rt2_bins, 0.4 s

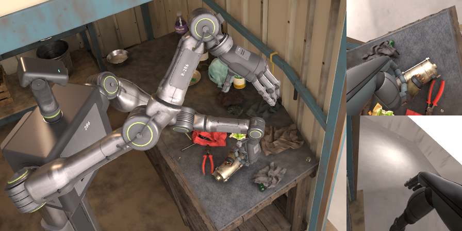R 704 97 907, 0 0 -100, 100 0 0, 114, tips 18 -13 147, 25 124 148, 5 125 149, -15 125 145, -33 123 122. L 549 505 99, -71 25 -65, -59 28 75, 0, tips 22 -45 128, 22 -64 129, 8 -53 75, -12 -51 67, -26 -50 61. Camera 902 -801 1727, -32 64 -70, 94 33 -13

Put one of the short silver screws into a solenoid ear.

0 128 128 128 128 128 128 0 128 128 128 128 128 128 128 128 128 128 128 128 128 128 128 126 127 129 125 116 129 255 128 128 128 128 128 128 128 128 128 128 128 128 128 128 128
